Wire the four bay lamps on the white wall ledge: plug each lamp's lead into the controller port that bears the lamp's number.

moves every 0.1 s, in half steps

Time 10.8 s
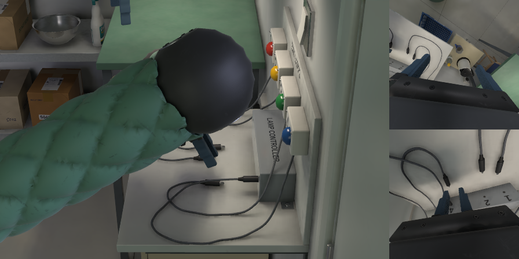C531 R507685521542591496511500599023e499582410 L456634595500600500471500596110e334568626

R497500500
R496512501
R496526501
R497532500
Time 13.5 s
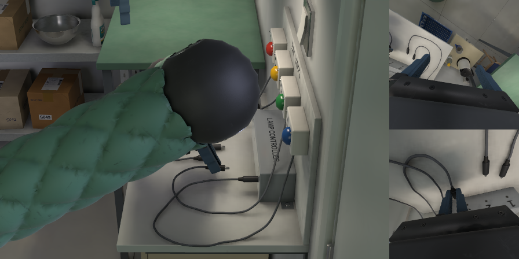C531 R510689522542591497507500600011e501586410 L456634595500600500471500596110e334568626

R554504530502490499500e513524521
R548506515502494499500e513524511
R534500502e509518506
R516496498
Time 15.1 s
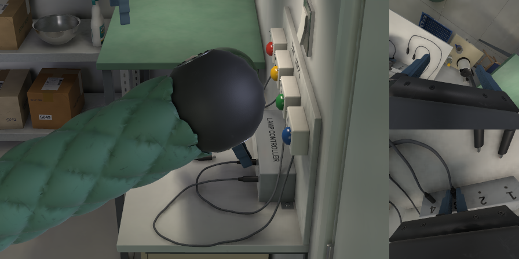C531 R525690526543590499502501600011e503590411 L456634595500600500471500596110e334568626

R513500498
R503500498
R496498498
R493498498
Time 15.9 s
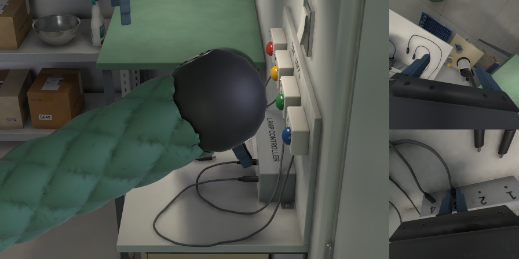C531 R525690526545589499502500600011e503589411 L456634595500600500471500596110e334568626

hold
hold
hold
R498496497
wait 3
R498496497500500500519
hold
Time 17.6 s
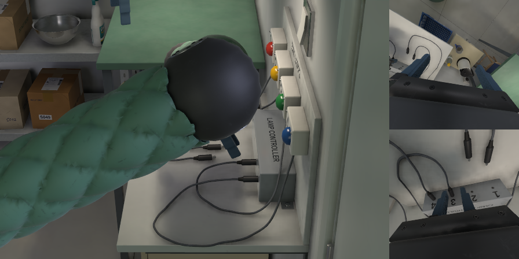C531 R517683531544590500499500600030e500585413 L456634595500600500471500596110e333568626

R427498549500488503500e494502556
R438510540500488503500e496508552
R456512527501492502500e499512543
R475508513
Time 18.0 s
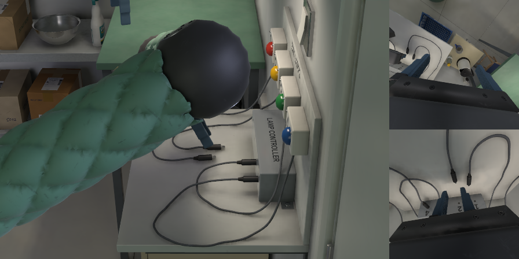C531 R504685540542591503491500600030e499585422 L456634595500600500471500596110e334568626

hold
hold
R498496497
hold
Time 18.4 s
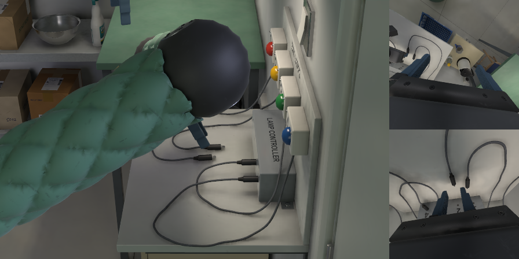C531 R503685540542591504491500600030e499585423 L456634595500600500471500596110e334568626

hold
R499516498
R499534498
R499540498
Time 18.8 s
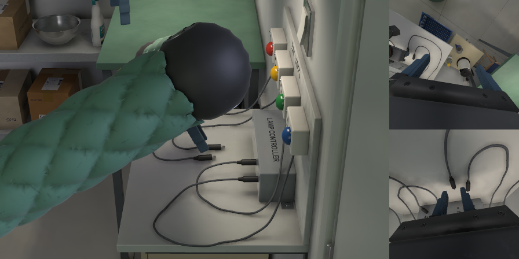C531 R502689541542591504491500600030e500587425 L456634595500600500471500596110e334568626

R499536498
R498528497
R498518497
hold
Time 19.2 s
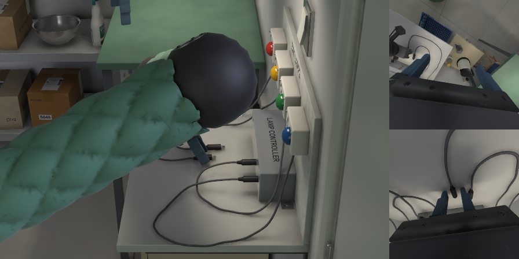C531 R503696541542591504491500600030e501591426 L456634595500600500471500596110e334568626

hold
R498498497500500500470
hold
hold
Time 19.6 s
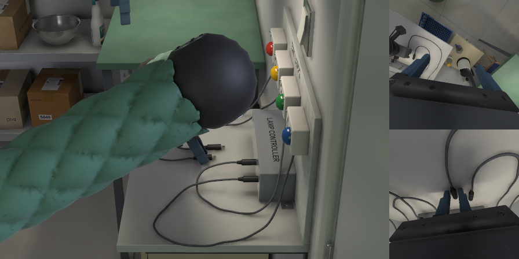C531 R502696541542591504491500600012e501591427 L456634595500600500471500596110e334568626

hold
hold
hold
R500480500
R504464505500502500500
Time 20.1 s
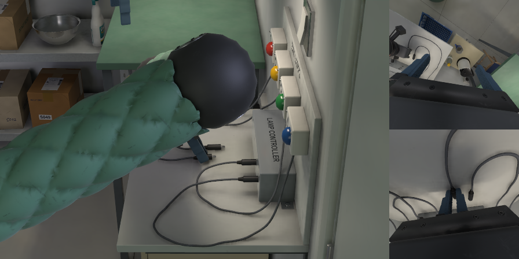C531 R503695541542591504491500600011e501590426 L456634595500600500471500596110e334568626

R514452519500504500500
R524454537500508500500e490494534
R539472553500512500500
R549496561500512500500
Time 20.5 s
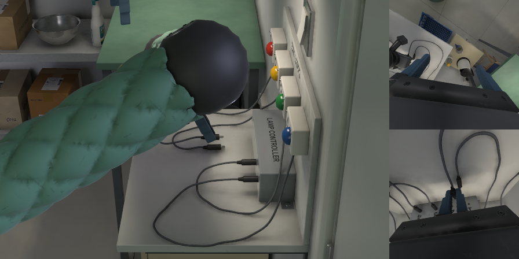C531 R508687548542591501497500600011e499588432 L456634595500600500471500596110e334568626

R555512552500508500500
R552512531502506499500
R541508509
R530500500
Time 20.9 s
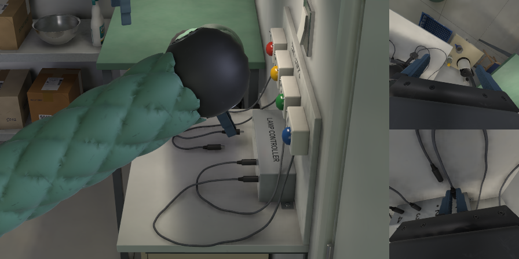C531 R519690557541591499502501600011e500594438 L457634595500600500471500596110e334568626

R515496497
hold
hold
hold
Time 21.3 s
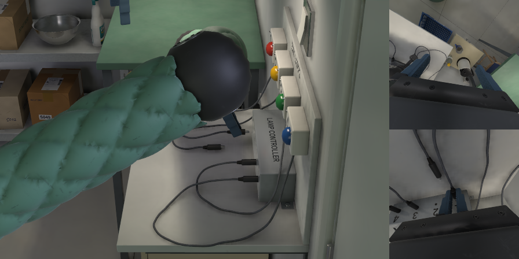C531 R521690557542591499502500600011e500595438 L456634595500600500471500596110e334568626

R506498498
R515496497
R518496497
R518496497
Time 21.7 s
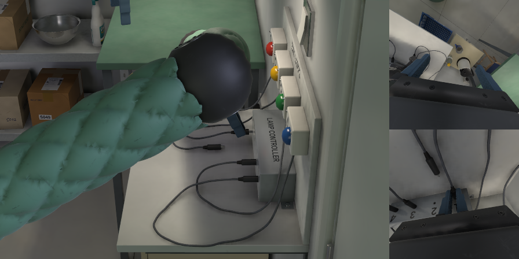C531 R524690557541591499502500600011e501596438 L456634595500600500471500596110e334568626

R519496499
R523498498
R523498498
R519498499
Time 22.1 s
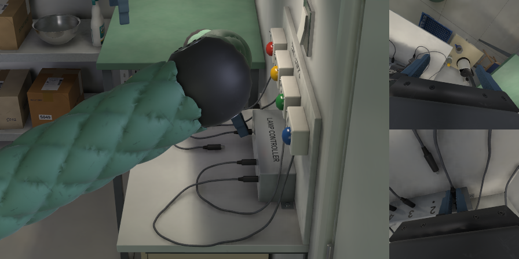C531 R525690556540592499502501600011e502597438 L456634595500600500471500596110e334568626

R507496500
R494496499e495498516
hold
R494496499
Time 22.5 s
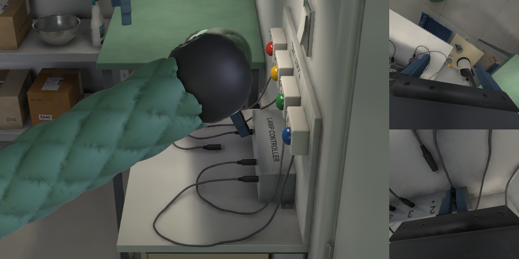C531 R526690556541591499502500600011e501595438 L457634595500600500471500596110e334568626

hold
hold
R494496499500500500512
hold
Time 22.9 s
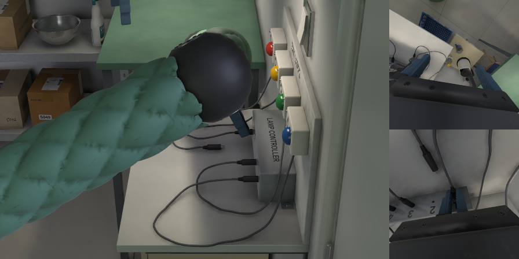C531 R526690557542591499502501600011e501595438 L456634595500600500471500596110e334568626

hold
hold
R496492495
R487476492
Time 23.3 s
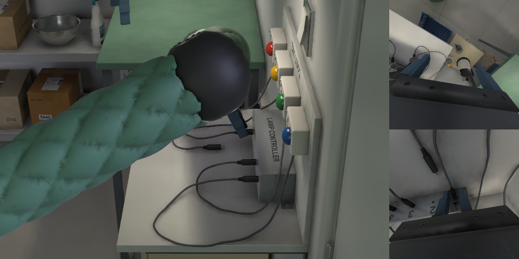C531 R525690557542591499502501600023e501595438 L456634595500600500471500596110e333568626

R472460488500498500500
R446460477502496499500
R426474467502494499500
R433498470
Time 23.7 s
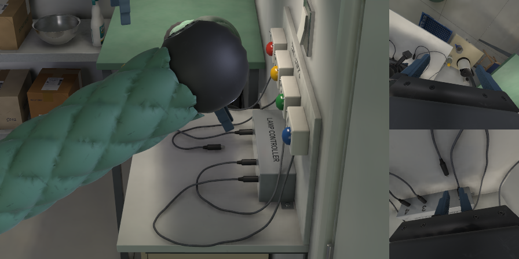C531 R515683553542591501499500600023e499589433 L456634595500600500471500596110e334568626

R451510477500496500500
R476510488
R492504493
Re498504514
